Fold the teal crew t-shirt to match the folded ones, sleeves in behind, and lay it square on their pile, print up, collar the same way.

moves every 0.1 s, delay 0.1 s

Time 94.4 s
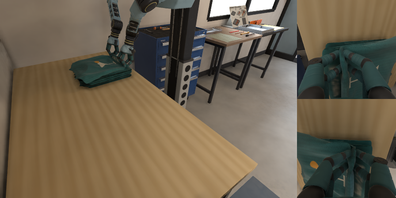C535 R428614557471594481579534551004t518505628i519525630m481518631r481499630e434511623 L459614511471594481421465449003t520499629i519480630m481487628r481507627e499515467

R512508507 L512508507501501499500
R511507506 L511507506501501499500m500528483
R508505504501500499500 L508505504501500499500
R505503503
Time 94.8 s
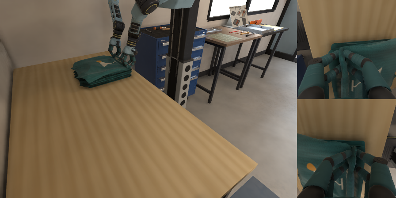C535 R431616559472594482579533551004t518505628i519525630m481519631r481499630e435512623 L462617513472594482421467449003t520499629i519480630m481487628r481506627e499517468

Lt498478486
L503501501
Li500537479
hold
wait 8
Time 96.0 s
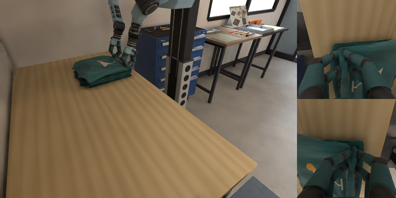C535 R432617559473595482579533551004t518505628i519525630m481519631r481499630e435513623 L462617514472594482421467449003t520499629i519480631m481487628r481506627e499517468

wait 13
R503502502 L502501501502500499500
R504502502501500498500t501510492i500473490m500469484r500524483 L503501502502500498500t499487491i500531485m500522488r500483490
R506501503502500497500t501489500i500487497m500488495r500499496 L505500503503500497500t499508500i500512495m500504498r500502500
R506501504503500495500t501472503i500501501m500506500r500477501 L506500503504500496500t499522502i500495500m500487502r500519504
R507499504503501495500t500474503i500506501m500511500r500472501 L506499504504500495500t499527502i500490500m500484502r500523504
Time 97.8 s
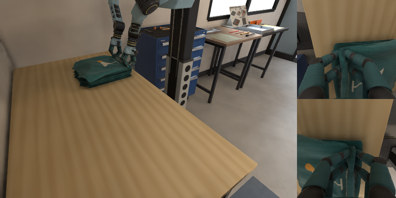C535 R433617560475595483580530552007t519498628i519521630m481518630r481496629e435512624 L463617514475595484420470448007t520504629i519481630m481486629r481509627e499517468

R506498503503500495500t500471501i500510502m500514501r500472501 L506497503504500495500t499527501i500486501m500482502r500523503
R507497503504500495500t500484500i500506501m500509501r500483500 L507496503503500495500t499514500i500492501m500491501r500512501
R508497503504500495500t500494500m500503500r500495500 L508496503503499495500t500504501i500497501m500497501r500504501
R509495504504500495500t500502500r500501500 L509496504503500495500t500499500i500501500m500501500r500499500
